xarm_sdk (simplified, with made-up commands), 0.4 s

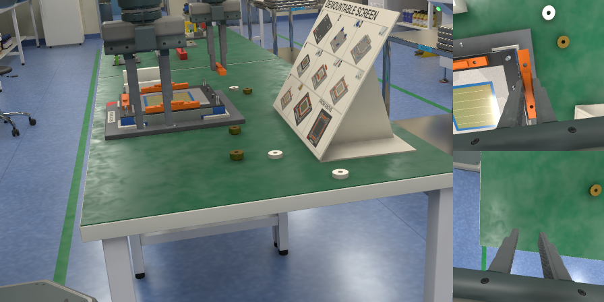R 481 -450 130, 0 0 -100, 100 -1 0, 37. L 688 112 103, -1 0 -100, 100 1 -1, 17. Base. Camera 449 -1375 385, 15 93 -33, 98 -19 -7
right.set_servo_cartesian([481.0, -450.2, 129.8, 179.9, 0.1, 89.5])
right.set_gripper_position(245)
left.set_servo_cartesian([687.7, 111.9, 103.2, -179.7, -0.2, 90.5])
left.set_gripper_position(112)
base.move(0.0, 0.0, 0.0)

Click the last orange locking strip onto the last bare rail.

right.set_servo_cartesian([481.0, -449.8, 129.7, 179.9, 0.2, 89.5])
left.set_servo_cartesian([681.2, 88.4, 87.6, -180.1, 0.1, 90.3])
left.set_gripper_position(0)
